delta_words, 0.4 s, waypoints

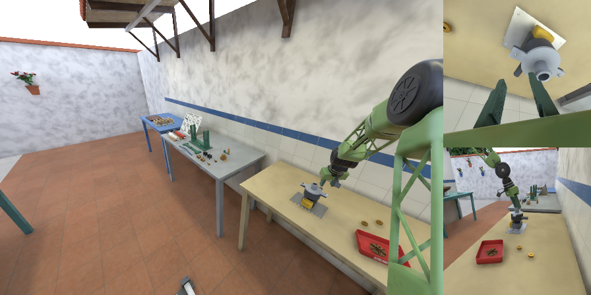R 605 566 675, 15 94 32, -98 11 15, 43. Base. Camera 740, 0 43 90, 100 0 0

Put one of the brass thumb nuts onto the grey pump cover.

R right 91 down 60 near 62 tipnear 13 ccw 26 tipright 3 B500500500
